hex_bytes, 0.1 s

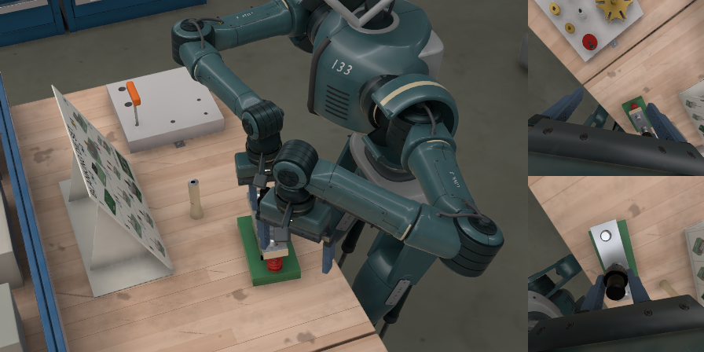R -31 1197 1250, 0 100 0, -99 0 -14, 37. L 22 1100 1017, 0 100 2, -88 -1 48, 110. Base. Camera 1343, -2 67 74, 100 3 0

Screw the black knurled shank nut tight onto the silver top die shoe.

7FF806818800800800B68800800800800800800000800800800
